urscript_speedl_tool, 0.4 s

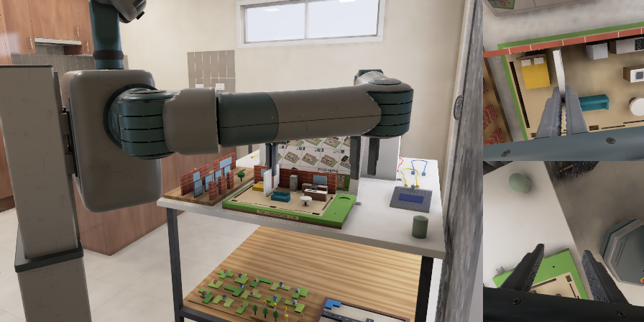R 350 300 1007, 0 100 0, -84 0 -55, 66. L 109 385 1324, 0 100 0, 89 0 -45, 7. Base. Camera 478, 0 25 97, 100 2 0

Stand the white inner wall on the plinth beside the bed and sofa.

speedl(in_tool([0.000, 0.000, 0.000, 0.00, 0.00, 0.00]), a=5) # right
rq_move(124) # right
speedl(in_tool([0.005, -0.001, 0.018, -0.01, 0.11, 0.00]), a=5) # left
rq_move(255) # left
set_base([0.000, 0.000, 0.000])
